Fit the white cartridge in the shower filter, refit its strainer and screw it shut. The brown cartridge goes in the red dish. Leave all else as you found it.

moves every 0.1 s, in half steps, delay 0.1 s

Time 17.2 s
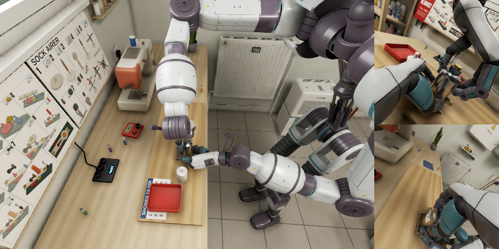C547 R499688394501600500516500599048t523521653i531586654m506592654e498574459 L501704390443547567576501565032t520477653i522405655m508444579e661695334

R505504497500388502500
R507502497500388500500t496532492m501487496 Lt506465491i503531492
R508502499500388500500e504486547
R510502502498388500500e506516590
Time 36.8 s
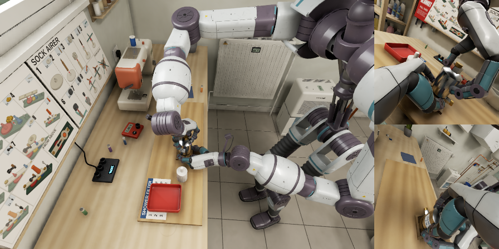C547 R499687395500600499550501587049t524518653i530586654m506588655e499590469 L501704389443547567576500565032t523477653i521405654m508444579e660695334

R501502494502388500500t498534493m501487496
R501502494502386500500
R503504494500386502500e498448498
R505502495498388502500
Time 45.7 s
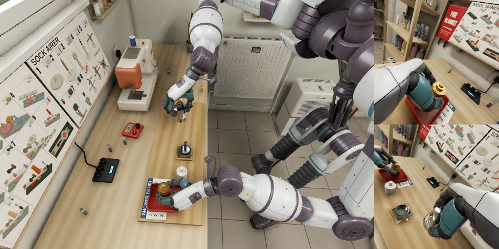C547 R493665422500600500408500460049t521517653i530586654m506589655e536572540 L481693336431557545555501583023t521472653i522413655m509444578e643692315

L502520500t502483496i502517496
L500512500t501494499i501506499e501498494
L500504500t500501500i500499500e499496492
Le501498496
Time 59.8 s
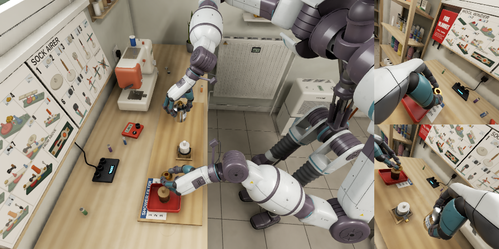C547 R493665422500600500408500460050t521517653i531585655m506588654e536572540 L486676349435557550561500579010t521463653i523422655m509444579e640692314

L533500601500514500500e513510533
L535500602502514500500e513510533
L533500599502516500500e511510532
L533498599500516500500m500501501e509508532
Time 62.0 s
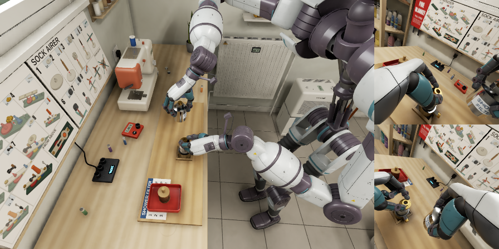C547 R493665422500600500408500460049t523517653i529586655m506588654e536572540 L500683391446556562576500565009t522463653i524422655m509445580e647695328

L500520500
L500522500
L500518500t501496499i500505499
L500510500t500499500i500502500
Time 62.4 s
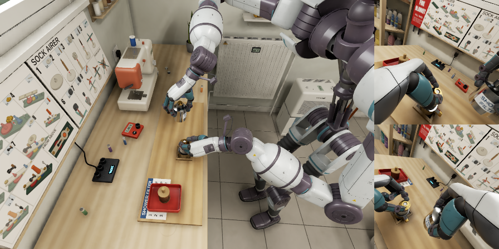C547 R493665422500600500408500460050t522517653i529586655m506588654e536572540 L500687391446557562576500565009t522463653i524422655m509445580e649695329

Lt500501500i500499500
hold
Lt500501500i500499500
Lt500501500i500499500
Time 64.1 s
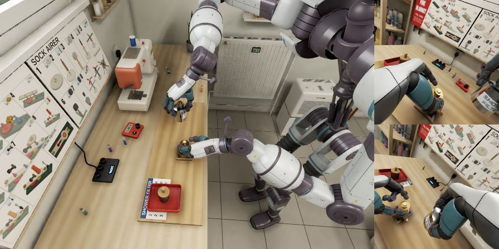C547 R493665422500600500408500460050t521517653i529586655m506588654e536572540 L502687388446556562576500565029t521476653i522408655m508446592e651694326

L536512460507504505500t500511500i500490500e553484451
L523512472t500511500i500489500e539488464
L508504489t500508500i500492500e515496486
Lt500505500e502500498
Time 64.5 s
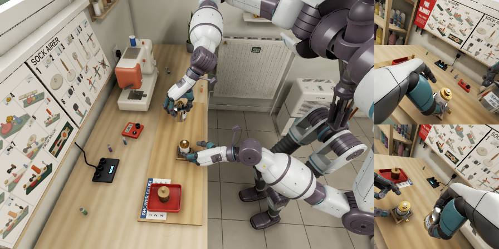C547 R493665421500600500408500460050t521517653i529586655m506588654e536572540 L507688382446553565577500564047t521488653i521396655m508446592e658692319

L500502502500500500500
hold
hold
hold
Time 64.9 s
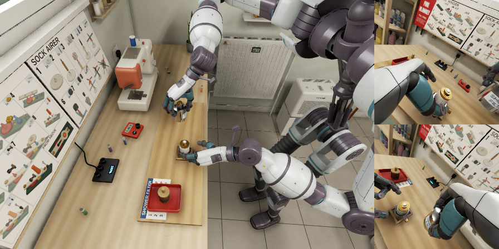C547 R493665422500600500408500460050t521517653i529586655m506588654e536572540 L507688383446553565577500564051t521491653i521393655m508446592e658692319

hold
hold
R500500498
R505500481
R512500457 L498504502502500502500
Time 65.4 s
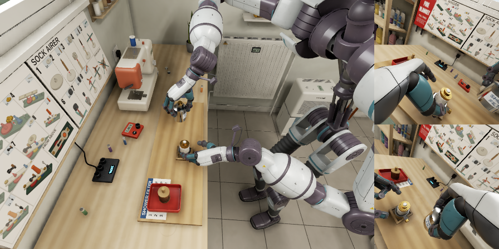C547 R493665420500600500408500461050t521517653i529586655m506588654e534572539 L507688383446553565577500564051t521491653i521393655m508446592e658692319

R517500428 L493532507505502505500
R520502408e426498414 L485558514509504508500
R524504401e422498399 L482560519507504505500
R523504405e432502403 L480546523506502503500
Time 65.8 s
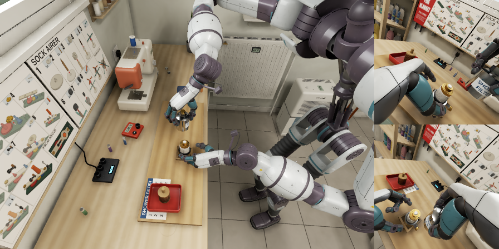C547 R497666402500600500408500461050t521517653i529586655m506588654e520572522 L505698386445548568578500563051t521491653i521393655m508446592e660693322

R518512432e452510427 L482532523
R512518464 L484522520
R506516489
L497500504
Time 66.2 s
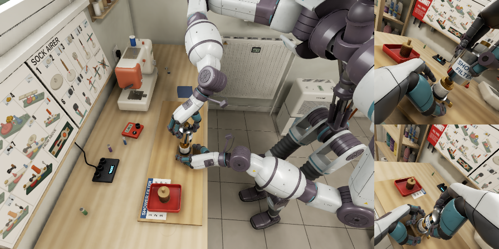C547 R500669393500600501408500461050t521517653i529586655m506588654e513574511 L501703390445547569578500562051t521491653i521393655m508446592e657694326

R500500500
hold
hold
hold
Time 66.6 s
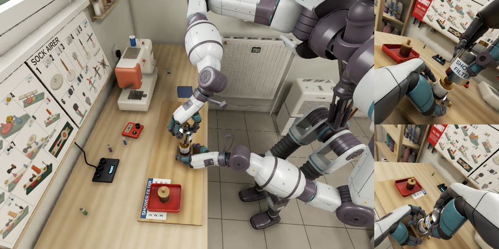C547 R500669392500600500408500460050t521517653i529586655m506588654e513574511 L501703389445547569578500562051t521491653i521393655m508446592e657694326

R496514497 Lt500495500i500502500
R493530495 Li500503500
R495542495 Li500503500
R496546497 L500502500t501500500i500499500
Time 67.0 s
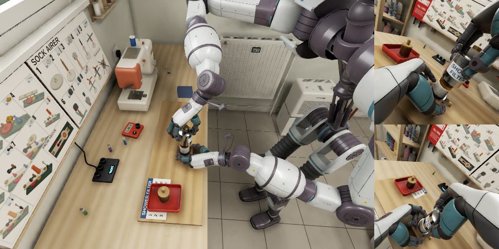C547 R499674392500600500408500460050t521517653i529586655m506588654e512578510 L501703389445547569578500562045t521487653i521396655m508446592e657694326

R500548500 L497508504t501494500i501505500m500500499
R502544500e496522489 L497512506t500499500i500500499m500500501
R502534500 L497508504t500497500i500503500m500500501
R500526500 L500502502500500502500t500496500i500505500
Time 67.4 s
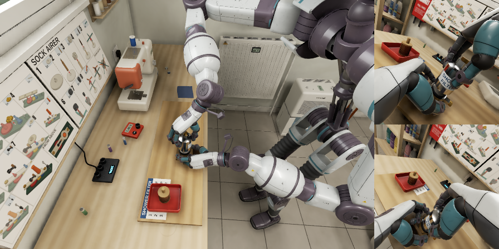C547 R499684392500600500408500460050t521517653i529586655m506588654e511583508 L501704390445547569578500562042t522484653i522398654m508446593e657694327

R500522500 Li500505500
R500516500 Lt500496500i500505500
Lt500497500i499500500
Lt500497500i500499500
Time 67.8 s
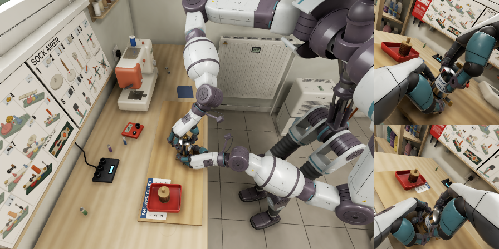C547 R499687391500600500408500460050t521517653i529586655m506589654e511585507 L501704390445547569578500562036t522480653i521402655m508446593e658694328

Lt500495499i501508499m500500499
Rt503535492i500480494 Lt501482497i502520497m500500496
R500502502500504500500 Lt502471494i504531494
R500502502500526500500 Lt503469493i505532493m500500496
R500502500500552500500 Lt503467492i505533492m500500496
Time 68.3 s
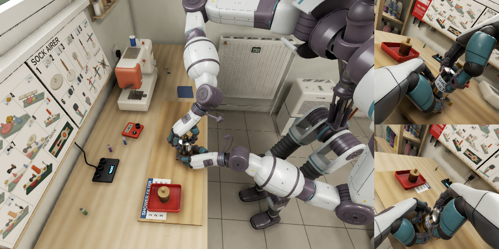C547 R499687392501600500407501463049t521517653i530585655m506589654e511586506 L501705390445547569578500562032t521478653i521405654m508446589e658694328

R500502500502578500500 Lm500500496
R498502500502598500500e471552412 Lm500500496
R500502500502608500500 Lm500500496
R502502500502610500500e473544398
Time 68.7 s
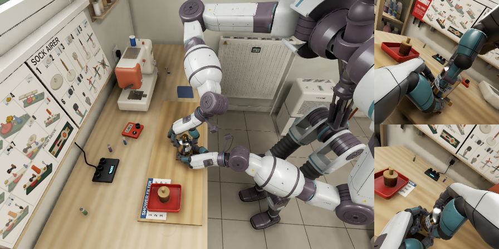C547 R498687392501600499403501523049t521518653i531586655m506589654e506597492 L501704390445547569578500562032t521477653i521405654m508446584e658694328

R504504501504612499500e467498389 Lm501500496
R506504499504612499500e465454386
R506502499504612499500e472430396
R506502499503612496500e479424411 Lm500498498
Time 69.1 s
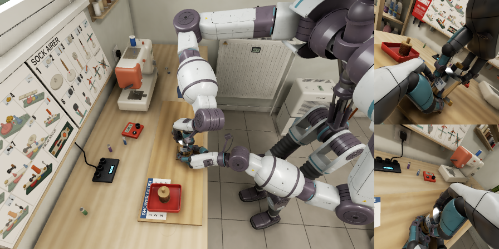C547 R498687393499600499451500587049t521519653i531587655m506590654e500590471 L501704390445547569578500562032t521477653i521404654m509446580e658694328

R506502499501612496500e489456445
R505502497499612496500e498504487
R505504497498612498500
R504504499498614498500
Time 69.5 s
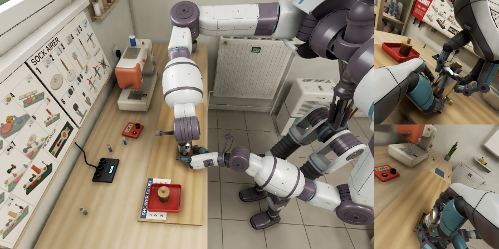C547 R498687394499600501531499595049t522519653i531587655m506590654e499588466 L501704390444547569578500563032t522477653i521404654m509444578e658694328

R505504497496614497500e511534551
R503504496496612499500
R503504496496612499500e522536581
R503504496496612499500
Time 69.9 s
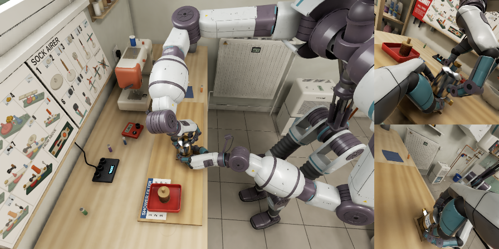C547 R499687394499600502586500551049t523519653i531587655m506590654e501592475 L501704390445547569578500563032t522477653i521404654m509444578e658694327

R501504496496612499500
R501504496496614499500
R501504496496614499500
R499502496496612501500
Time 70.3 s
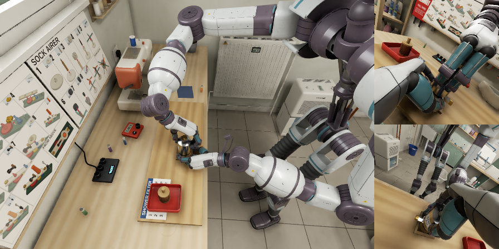C547 R501687394500600503592501461049t523518653i531587655m506590654e509597500 L501704390445547569578500562032t522476653i521404654m509444578e658694327

R499502496496604501500
R498502498494594501500t500528495i498481495m500487496e539482578
R496502497494572501500t500512499i499492499m500494499
R496502497496550501500t500499500i501500500m501500500
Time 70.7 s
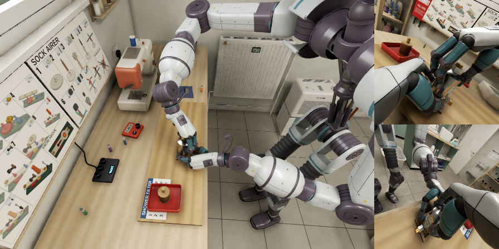C547 R501688393501600502543501410050t523518653i530587655m506589654e517594516 L501705390445547569578500562032t522476653i521404654m509444578e657695328

R496502499498528502500i501501500m501501500
R498502500i500501500m500501500
Rt500501500i499501500m500501500
Rt500499500i499502500m500502500
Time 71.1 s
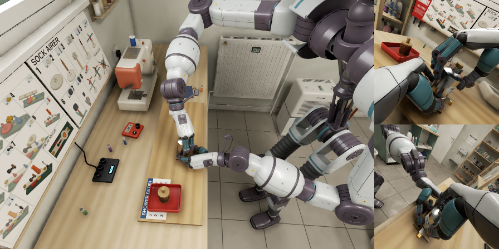C547 R501688393500600501527501404054t524516653i531589655m507591655e518593518 L501705390445547569578500562032t522477653i521404654m509444578e658695328

R500500500500502500500t499496500i499507500m500507500
R500500500500500500500t498494500i499514499m499509500
R500500500500482500500t498496500i499511499m499507500
R500500502500458500500t499500501i500505500
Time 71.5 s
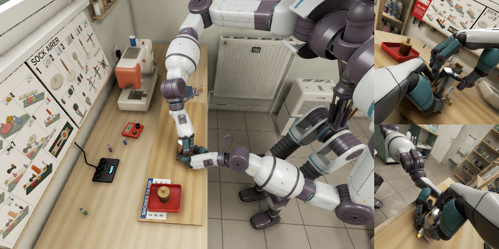C547 R501688393500600501528500404068t523511653i530600655m506599655e518594517 L501705390445547569578500562032t522477653i521404654m509444578e658695328

R500500502500434500500t499503500
R500502502500414498500t499504500i500499500
R500500500500400498500
R500500500502394498500t500502500e453504400
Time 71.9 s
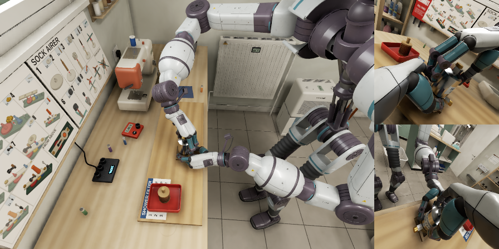C547 R500688394500600499573500431067t521513653i530602655m506601655e512598506 L501705390445547569578500563032t522477653i521404654m509444578e658695328

R498500500502390500500
R496500499502388500500
R496500499504388501500e465486390
R496498499504388501500
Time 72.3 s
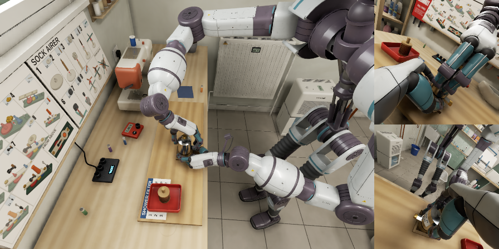C547 R500688394500600498600500495066t521514653i530601655m506601655e506598490 L501705390445547569578500562032t522477653i521404654m509444578e658695328

R496498499504388503500
R498502498504388503500e480474419
R496498497504388503500
R496498497504388503500
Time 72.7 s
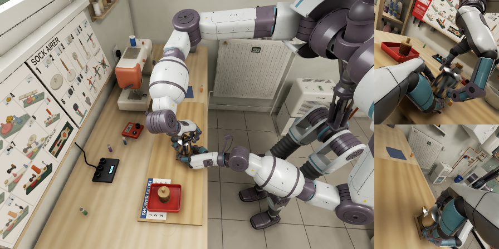C547 R499688394501600498563501577066t521515653i530601655m506601655e500592470 L501705390445547569578500562032t521477653i521404654m509444578e658694328

R498500498504388503500e491458460
R499500496501388504500
R499498496501388504500
R501498496502388502500e497446504
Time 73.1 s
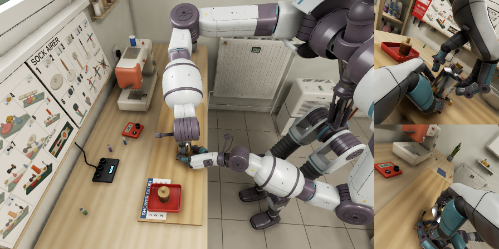C547 R498688393501600500486501599066t521515653i530601655m506601655e498583465 L501705390445547569578500562032t522477653i521404654m509444578e658694328

R501498496500388502500
R501498496498388502500
R502498498498388502500e508438548
R504498499498388502500e515462578
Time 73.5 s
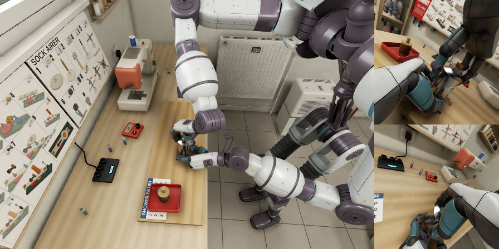C547 R498688392501600501418500557066t521515653i530601655m506601655e499571470 L501705390445547569578500562032t522477653i521404654m509444578e658694328

R504498499498390500500t500503500i500496500m500496500e526504618
R504498501496396499500t500505500i500495500m500495500e538532643
R504500503496414501500i500495500m500495500e539532627
R504498503496438501500t500499500i500495500m500495500e534526593
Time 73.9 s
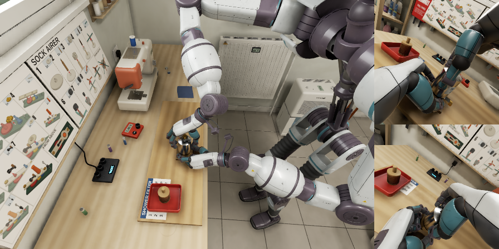C547 R499688392501600502402501482059t522517653i530597655m506597655e505574494 L501705390445547569578500562032t522477653i521404654m509444578e658694328

R500498498496464501500i500495500m500495500e524518561
R498500498496486499500t500499500i500495500m500495500
R500500500i500495500m500495500
Ri500495500m500501500
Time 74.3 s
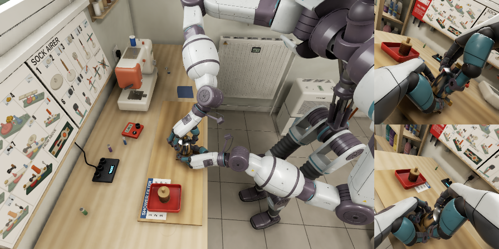C547 R499688392500600501408501461055t522516653i530591655m506592655e508576501 L501705390445547569578500562032t522477653i521404654m509444578e658694328

Ri500495500m500501500
R500500500498512500500t500502500i500499500m500498499
R498500500500536500500t500514499i500493499m500494499
R498502500500564500500t501526496i500485496m500490497
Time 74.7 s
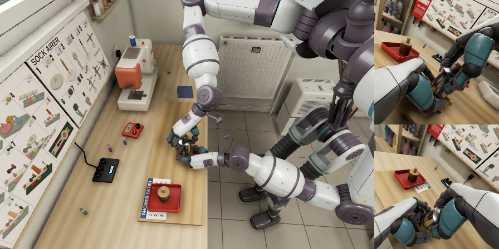C547 R499688392500600500405500467053t522516653i530588655m506592655e507578500 L501704390445547569578500562032t521477653i521404654m509444578e658694328

R498502500502590500500t503535493i499479494m501488497
R498502502502604500500t503533493i499480494m501487496e473556412
R500500502502610500500t503534492i499479494m501485496
R502500502504612499500i499478494e481550411
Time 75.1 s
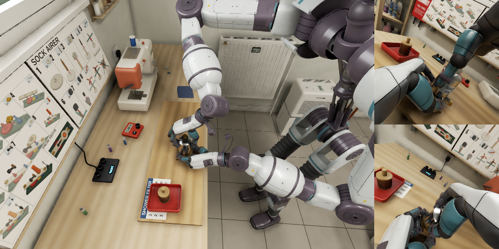C547 R498688392500600499406501533049t521520653i530587654m506591654e503590485 L501705390445547569578500562032t521477653i521404654m509444578e658694328

R504502501504612499500e477500400
R506502501504612499500e476450394
R506502499502612498500e483442412
R506502499502612498500e492468444
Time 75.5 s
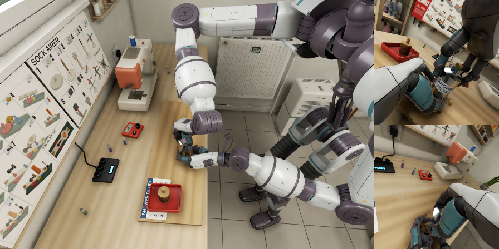C547 R498688393499600500461500592049t522520653i530587655m506591655e499584466 L501704390445547569578501562032t521477653i521404654m509444578e658694328

R506502499501612496500e498506479
R506502499499612496500
R506504499498612498500
R505504497496612497500e510536546
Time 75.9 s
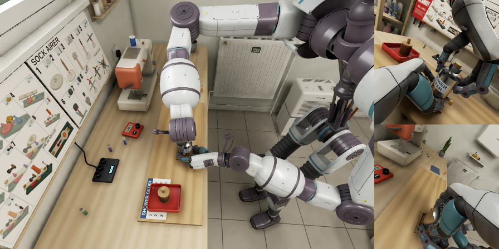C547 R498687394499600501531499595049t523520653i530587655m506591655e499586465 L501704390444547569578501563032t521477653i521404654m509444578e658694328

R505504497496612497500
R505504497496612499500
R505504497496612499500e525538590
R503504496496612499500
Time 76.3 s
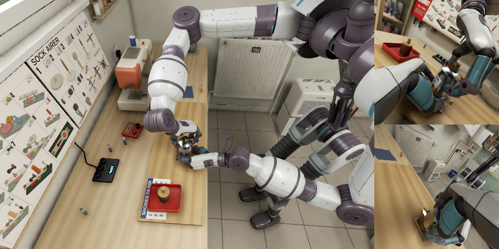C547 R500688394499600502595501532049t524520653i530587655m506591655e503595482 L501704390445547569578500563032t523477653i521404654m509444578e658694327

R503504496496612497500 Lt500469492i505534492
R501502494496614499500t499533493
R501502494496614499500
R499502496496608501500e545492599
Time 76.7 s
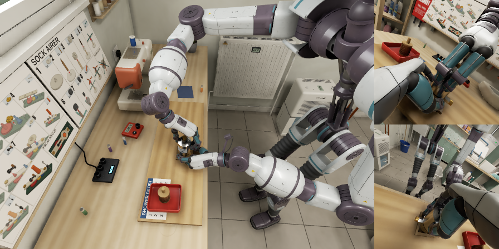C547 R501688394500600503592501461049t524520653i530587655m506590655e508597497 L501704390445547569578500562032t522476653i521404654m509444578e658694327

R499502496496598501500
R497500495494584501500t499521497i500487497m500492498
R496500497494562501500t500504500i500498500m500499500
R496500497496540501500t501500500i500501500m500501500
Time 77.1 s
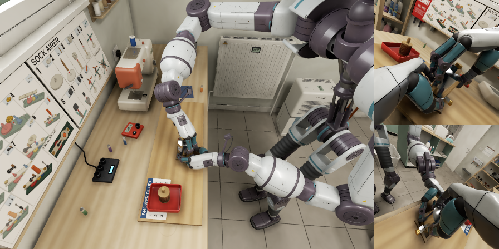C547 R501688393500600501538501407049t523518654i531586655m506590655e517594516 L501704390445547569578500562032t522476653i521404654m509444578e657694327

hold
Rt499500500i499501500m500501500
Rt499500500i499501500m500501500
R500500500500500500500t499497500i500504500m500504500
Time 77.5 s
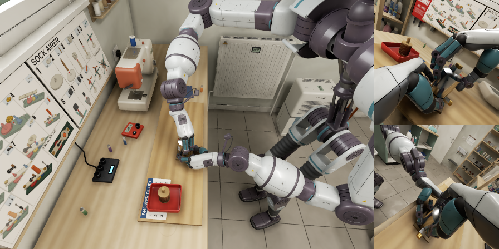C547 R501688393500600500527500404054t525516654i530589655m506592655e518593518 L501704390445547569578500563032t521476653i521404654m509444578e657694328

Rt497496499i500511499m500508499
Rt496495499i500514499m500508499
Rt497498500i500508500m500506500
R500502502500492500500t499501500
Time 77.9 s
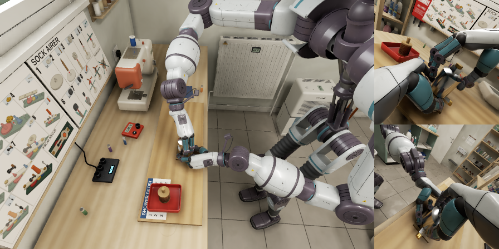C547 R501688393500600500526500404070t521511653i530602654m506601654e518593518 L501704390445547569578500562032t521476653i521404654m509444578e658694328

R500502502500470500500t500503500
R500500502500446500500t500503500i500499500e482512466
R500500500500424500500
R498500500500408500500
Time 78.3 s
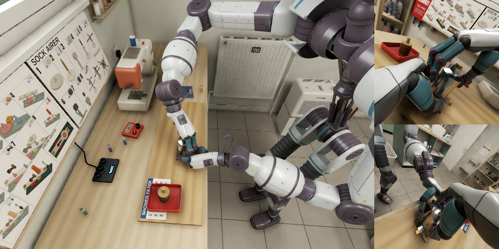C547 R500688394499600500559500419067t521514653i530601655m506602655e515596512 L501704390445547569578500562032t521476653i521404654m509444578e658694328

R498500500500396498500
R498498502502390498500e452500394
R498500500504388501500
R496500499504388501500
